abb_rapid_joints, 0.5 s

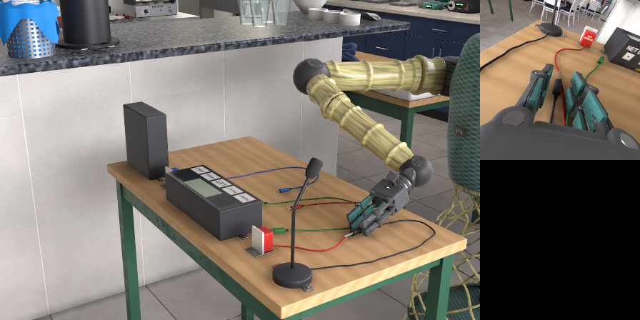R joints 95 8 67 118 17 84 111, 666 237 30, 87 29 -39, 31 -95 0, 34. Torso joints 524. Base. Camera 1418 1517 731, -30 -89 -34, -95 32 -1
MoveAbsJ [95.2,7.5,67.1,118.2,16.5,83.8,111.4], vmax, fine, tool0;
g_MoveTo 33.8;
Set_torso [524.4];
Set_base [0.0,0.0,0.0];

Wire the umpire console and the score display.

MoveAbsJ [95.6,7.7,67.6,118.4,17.2,83.6,111.1], vmax, fine, tool0;
Set_base [-0.1,0.0,0.0];
